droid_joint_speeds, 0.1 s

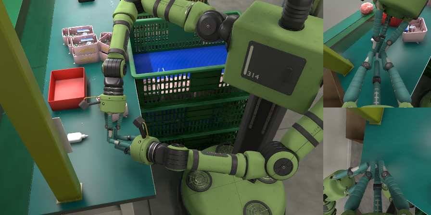R joints 30 96 -54 120 -95 26 28, 448 -354 96, 57 31 -76, 6 -94 -34, 10. L joints 45 -13 -62 62 -102 36 -38, 450 -327 100, 6 -94 -34, -98 -12 17, 22. Torso joints 662. Camera 829 108 867, -56 -39 -73, -56 83 0

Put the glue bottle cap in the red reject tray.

[-0.05, 0.04, -0.08, -0.24, 0.50, -0.14, -0.59, 0.92, -0.01, 0.14, -0.01, 0.20, -0.05, 0.03, 0.12, 0.73, 0.000]
